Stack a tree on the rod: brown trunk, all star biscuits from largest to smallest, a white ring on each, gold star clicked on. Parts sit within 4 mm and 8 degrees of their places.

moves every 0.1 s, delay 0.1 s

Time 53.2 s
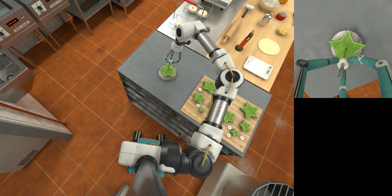C568 R541713408487599510484508402022t500483699i514509699m484509699e596640322

R502559496507500508500
R500553498i496497499m509497498
R499542499502500502500
R499527499t500502500i498499500m505499499
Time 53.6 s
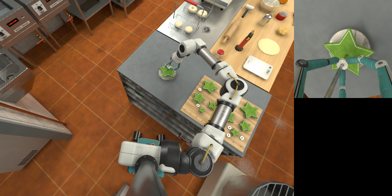C568 R541733408478596517483514402022t500483699i514508698m483509699e601651319

Rt500500501i499500500m499499500
Rt500499500i500501500m498500500
Rt500499499i501501499
R499499499t500498499i502501499m499501499
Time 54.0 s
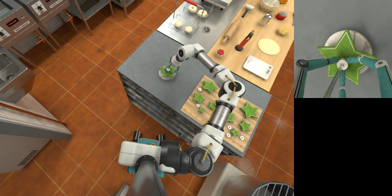C568 R541738408478596518483514403025t500482700i514509699m481509700e601653319

Rt500498500i502501500m498501500
Rt500498500
Rt500498500i502501501m500501500
Ri502501501
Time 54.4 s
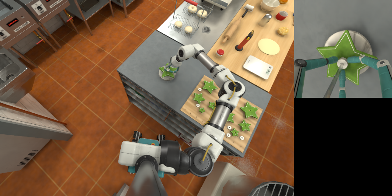C568 R541738408478596518483514403029t500479699i516510698m479510700e601653319

Ri503501501
Ri503502501
hold
Ri503502501
hold
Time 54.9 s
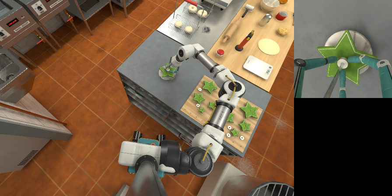C568 R541738408478596518483514403030t500478699i517510699m480510699e601653319

hold
Ri503502501
hold
R499500498
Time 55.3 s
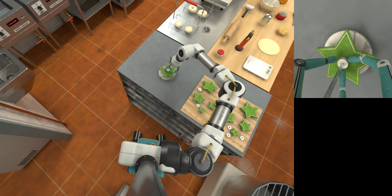C568 R541738408478596518483514403030t500478699i518511699m480510699e601653319

Ri503502501
hold
hold
R503489495t500497500i506503501m498502500
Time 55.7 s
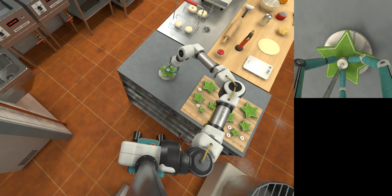C568 R541738408478596518483515403030t500478699i518511699m480510699e601653319

R510479489t500496500i509505501m497503500
R526476478500501500500
R540482468499502500500t500497500i501501500m498502500
R551490463498507500500t500492500i503502499m494504500
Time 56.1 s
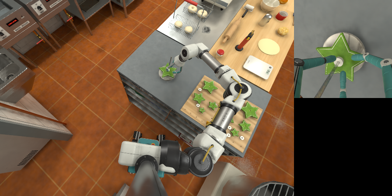C568 R547732403478596518482515403042t500474699i526515700m477513699e606650315

R556495463498512500500t500487500i508504499m489506500e540495460
R558498464497516500500t500485500i513507500m486508500e537494458
R558499465496518500500t500484500i514508500m485508500
R558499467495520500500t500484500i514508500m485508500
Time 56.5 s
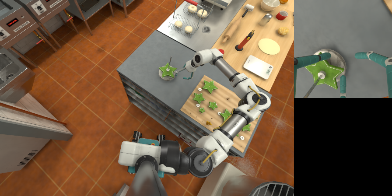C568 R569731390481596519466512407077t500455699i539522699m462522699e623647297

R558500467495520500500t500485500i513508500m487508500
R559500467495520500500
R559500467496520500500
R559500467496520500500
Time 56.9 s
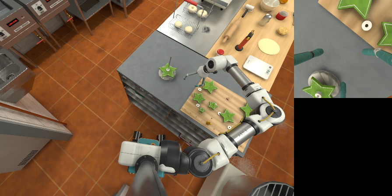C568 R590731379485597518444507417106t500440699i551530699m449530700e631647283

R559500467496520499500m499500500
R559499467496520499500e515500463
R559499467496520499500e513500464
R559499467495520500500e511500465
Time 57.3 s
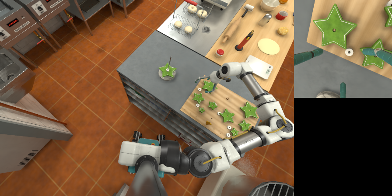C568 R611732368490598517426504433107t500440699i551530699m448530700e637648269

R559500467496520500500
R559500467496521500500
R559500467496520499500
R559499468496520499500
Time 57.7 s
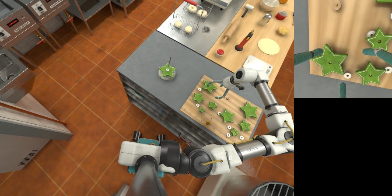C568 R629732358493599515413501451107t500440699i551530699m448530700e639648260

R558499468495520499500
R558500468496520500500
R559500467496520500500
R560500467496521499500
